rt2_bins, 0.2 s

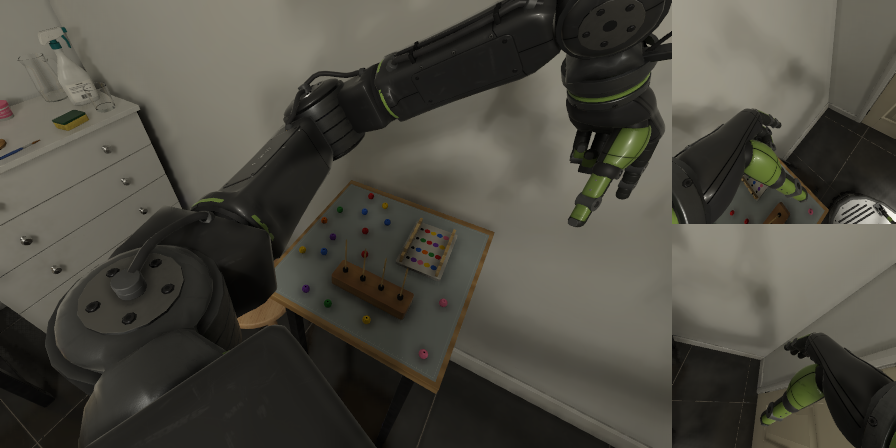R 465 -267 394, 0 0 -100, 100 0 0, 96, tips 15 -12 123, 21 106 124, 4 106 125, -13 107 122, -28 104 102. L 492 88 382, -16 -26 -95, -99 11 14, 72, tips 15 12 123, 15 -105 124, 6 -44 75, -10 -40 66, -21 -39 59. Base. Head 51 46. Camera 74 62 635, 43 55 -72, 78 -62 0

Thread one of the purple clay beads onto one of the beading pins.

0 128 128 128 128 128 128 0 128 128 128 128 128 128 128 128 128 128 128 128 128 128 128 123 140 126 108 135 124 65 128 128 128 128 128 128 128 128 128 128 128 128 128 128 128 128 128 128 128 128
